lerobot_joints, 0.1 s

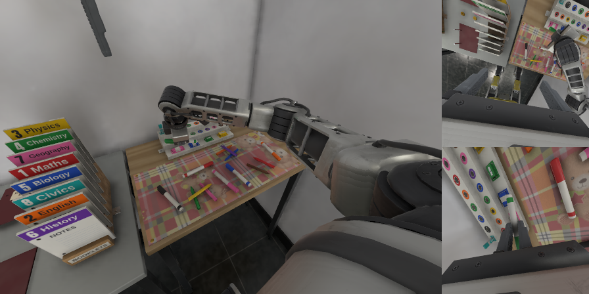R joints 70 35 -70 86 -130 87 -25, 583 -209 93, 40 -14 -90, -86 28 -43, 13. L joints 131 1 -96 55 -52 109 -122, 433 -11 420, 0 0 -100, 0 -100 0, 110. Torso joints 338. Base. Head -36 40. Camera 109 -49 460, 62 -45 -64, -58 -81 0
{"right_j1.pos": 70.4, "right_j2.pos": 35.1, "right_j3.pos": -70.0, "right_j4.pos": 86.5, "right_j5.pos": -129.7, "right_j6.pos": 86.8, "right_j7.pos": -25.2, "right_grip.pos": 12, "left_j1.pos": 131.0, "left_j2.pos": 1.2, "left_j3.pos": -96.2, "left_j4.pos": 55.0, "left_j5.pos": -52.5, "left_j6.pos": 108.7, "left_j7.pos": -122.1, "left_grip.pos": 100, "t1.pos": 337.8, "forward.pos": 0.0, "left.pos": 0.0, "turn_left.pos": 0.0, "pan.pos": -35.6, "tilt.pos": 40.0}

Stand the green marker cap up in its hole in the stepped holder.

{"right_j1.pos": 66.5, "right_j2.pos": 41.1, "right_j3.pos": -64.2, "right_j4.pos": 88.9, "right_j5.pos": -130.9, "right_j6.pos": 75.7, "right_j7.pos": -18.0, "right_grip.pos": 9, "left_j1.pos": 131.0, "left_j2.pos": 1.2, "left_j3.pos": -96.2, "left_j4.pos": 55.0, "left_j5.pos": -52.5, "left_j6.pos": 108.7, "left_j7.pos": -122.1, "left_grip.pos": 100, "t1.pos": 337.8, "forward.pos": -0.2, "left.pos": 0.0, "turn_left.pos": 0.0, "pan.pos": -35.6, "tilt.pos": 39.9}
